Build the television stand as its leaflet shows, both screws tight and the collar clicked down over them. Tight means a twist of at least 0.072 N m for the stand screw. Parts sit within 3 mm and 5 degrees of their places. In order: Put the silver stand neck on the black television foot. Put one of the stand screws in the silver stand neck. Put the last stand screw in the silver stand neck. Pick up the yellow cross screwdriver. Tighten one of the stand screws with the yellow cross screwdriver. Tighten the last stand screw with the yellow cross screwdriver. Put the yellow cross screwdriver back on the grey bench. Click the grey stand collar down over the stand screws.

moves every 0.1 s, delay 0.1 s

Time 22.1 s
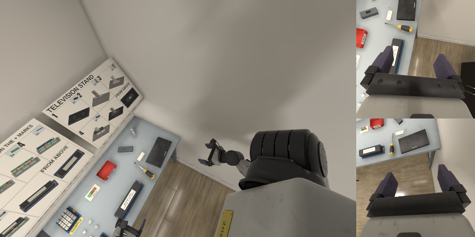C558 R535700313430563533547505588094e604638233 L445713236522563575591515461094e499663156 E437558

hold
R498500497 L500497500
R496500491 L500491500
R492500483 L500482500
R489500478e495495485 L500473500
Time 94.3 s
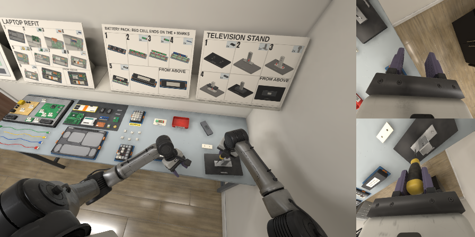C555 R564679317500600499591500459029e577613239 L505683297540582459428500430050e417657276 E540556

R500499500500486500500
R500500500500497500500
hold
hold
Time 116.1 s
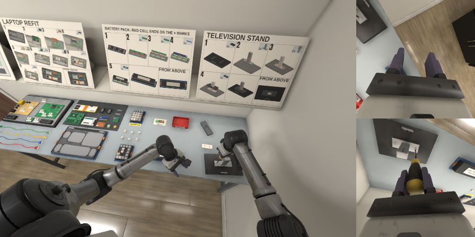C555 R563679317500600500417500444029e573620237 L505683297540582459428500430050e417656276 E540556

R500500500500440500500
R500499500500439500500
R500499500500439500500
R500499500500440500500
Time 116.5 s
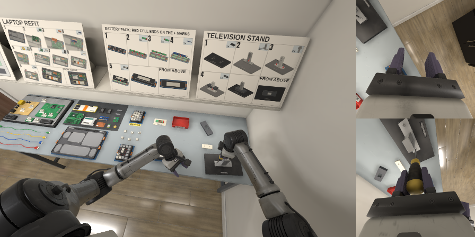C555 R563680317500600500488500401029e575617238 L506683297540582459428500430050e417656276 E540556

R500499500500440500500
R502500500500440501500e506489505
R501500500500440500500
R501499501500440500500
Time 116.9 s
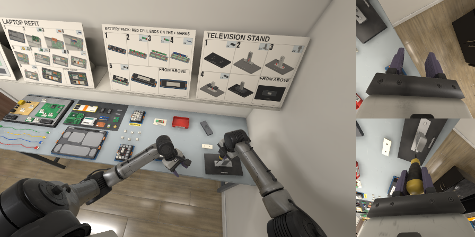C556 R564679317500600500567500426029e577613239 L506683297540582459428500430050e417656276 E540556

R499500500500444500500
R500500500500463500500
R500500500500485500500
hold
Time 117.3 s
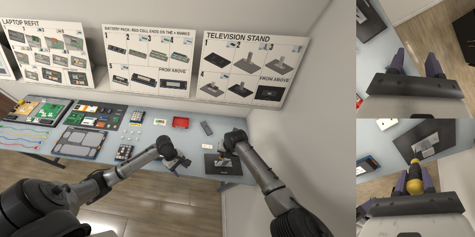C555 R564679317500600500596500471029e578611239 L506683297540582459428500430050e417656276 E540556

hold
R500502500500500500500
R500505500
R500507500
R500506500500503500500
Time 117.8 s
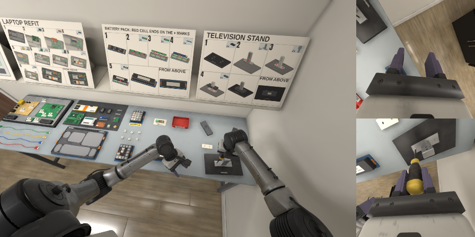C555 R564680317500600500596500471029e577612240 L506683297540582459428500430050e417656276 E540556

R500504500500521500500
R501502500500540500500
R501502500500551500500
R499502500500554499500
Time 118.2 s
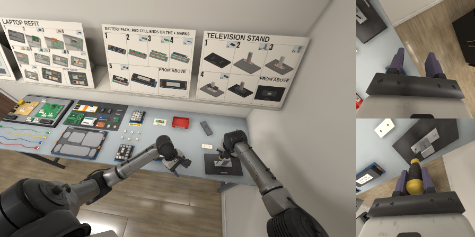C555 R564682317500600499579500439029e576614239 L505683297540582459428500430050e417657276 E540556

R499502500500554499500e497505498
R499502500500554499500
R500502499501554500500
R500502499501554500500
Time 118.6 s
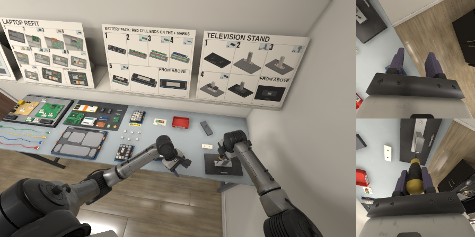C555 R563682317500600499516499401029e575616239 L506683297540582459428500430050e417656276 E540556

R500502499501554500500
R500502500500555500500
R500502500500555500500
R500502500500554500500e495506499
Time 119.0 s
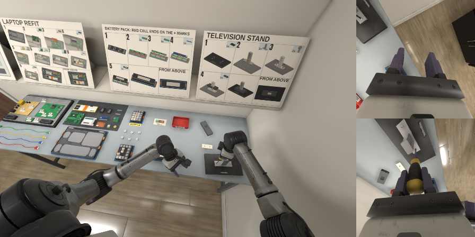C555 R563682317500600500452499412029e573619238 L506683297540582459428500430050e417656276 E540556

R501502501500554500500
R501502501500554500500
R499502501500554499500
R499502499501554499500
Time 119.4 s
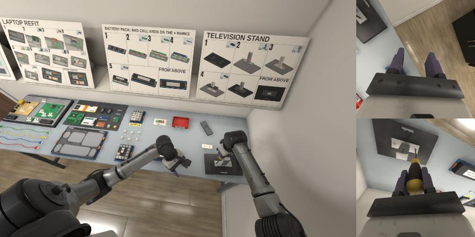C555 R564682317499600499402499479029e570622237 L505683297540582459428500430050e417656276 E540556

R500502500501554499500
R501502500501553500500
R501502501500547500500e494505499
R501502499501540500500
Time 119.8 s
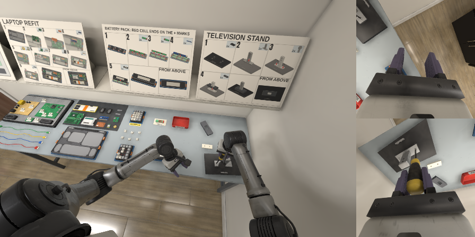C556 R563682317500600499414500550029e567625237 L505683297540582459428500430050e417656276 E540556

R500502499501536499500
R500502499501535499500
R500502501500535499500
R501502501500536500500
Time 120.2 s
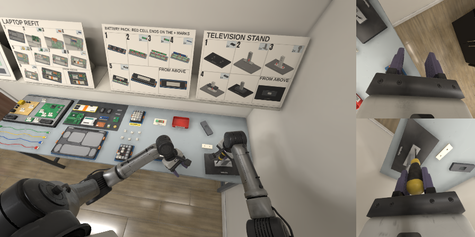C556 R563681317500600500448500586029e565627236 L505683297540582459428500430050e417656276 E540556

R501502501500536500500
R501502499501536500500
R500502499501536499500e495505498
R500502499501536499500
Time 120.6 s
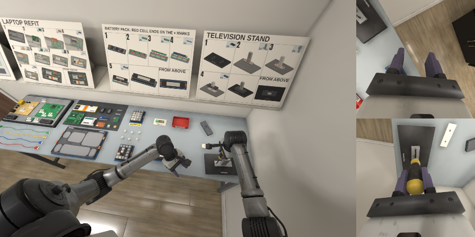C555 R564682317500600499494501600029e562629236 L506683297540582459428500430050e417656276 E540556

R501502500500536500500
R501502500500536500500
R500502501500537499500
R500502499501536499500
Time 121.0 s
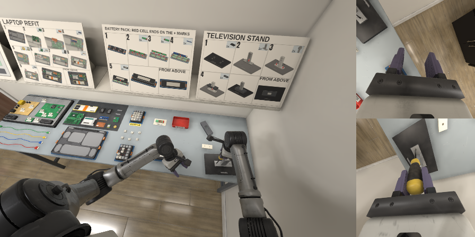C555 R564682317500600499541501591029e559631236 L506683297540582459428500430050e417656276 E540556

R501502499501528500500
R501502499501520500500
R500500500500495500500
hold
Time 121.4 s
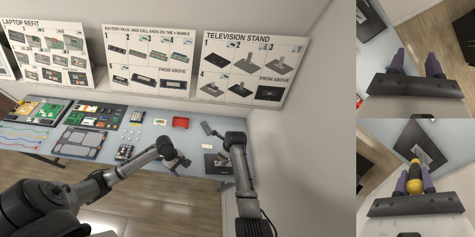C556 R564682317500600499567501575029e557632236 L506683297540582459428500430050e417656276 E540556

hold
hold
hold
R500500500500506500500
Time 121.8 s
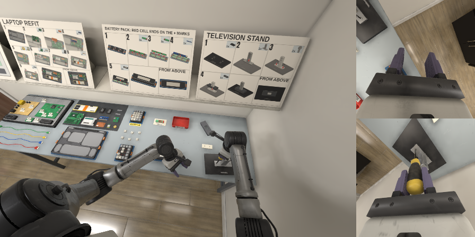C555 R564682317500600499559501581029e557632236 L506683297540582459428500430050e417656276 E540556

R500501499500512500500
R500501499500516500500
R499501499500515499500
R501501501499511500500
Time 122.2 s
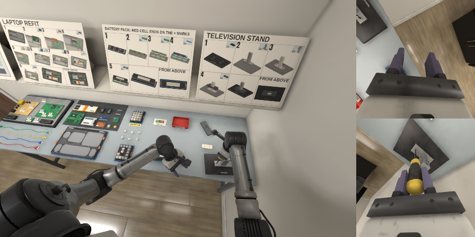C555 R563682317500600500572500570029e556633236 L506683297540582459428500430050e417656276 E540556

R501501501
hold
hold
hold
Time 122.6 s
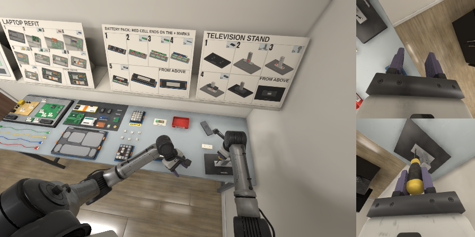C555 R564682317500600499574501567029e556632236 L506683297540582459428500430050e417656276 E540556

R500501500500494500500
R500501500500487500500
R500499500500488500500
R500496500
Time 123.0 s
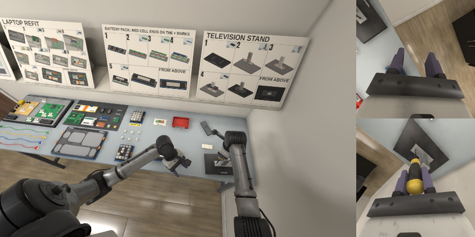C555 R564682317500600499565501576029e556632237 L506683297540582459428500430050e417657276 E540556

R500493500
R499492500500501499500
R500493500500508500500
R500494500500515500500
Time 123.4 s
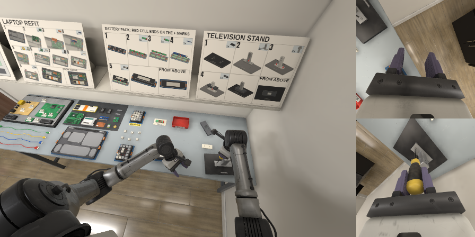C555 R564679317500600499568501574029e557632236 L506683297540582459428500430050e417656276 E540556

R500496500500513500500
hold
hold
R501497501500498500500
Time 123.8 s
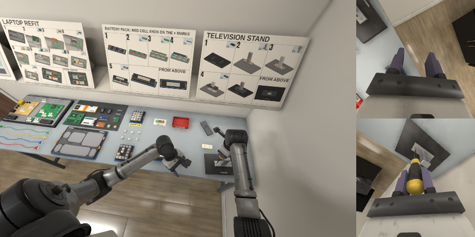C555 R563678317500600499576501565029e556632236 L506683297540582459428500430050e417656276 E540556

R501495503500495500500e506495501
R502491506500487500500
R503490509500478500500
R504488514500468501500
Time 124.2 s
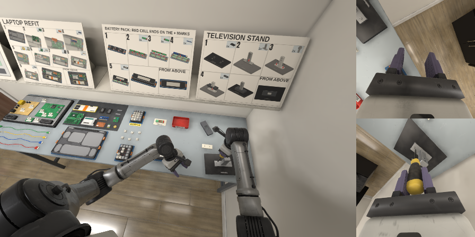C555 R564675319500600499563501578029e558629238 L506683297540582459428500430050e417656276 E540556

R505489516500460501500
R506489515501455500500
R506491514501454500500
R506492514500453500500
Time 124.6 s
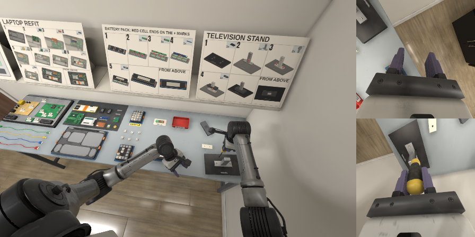C555 R567671325500600499508500600029e560621244 L506683297540582459428500430050e417656276 E540556

R508492514500453501500
R508493513500453501500
R508494510500453500500
R507494509500453500500
